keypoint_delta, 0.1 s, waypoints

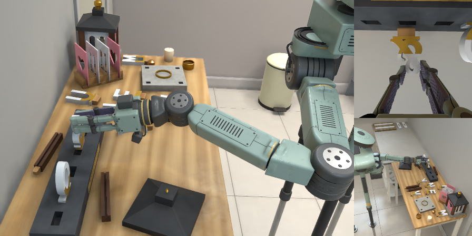R -199 538 776, -98 19 -1, 1 1 -100, 33. Base. Camera 1489, 4 55 83, 100 -7 0

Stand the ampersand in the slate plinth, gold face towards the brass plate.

R498505499499498491499498509 B500500500
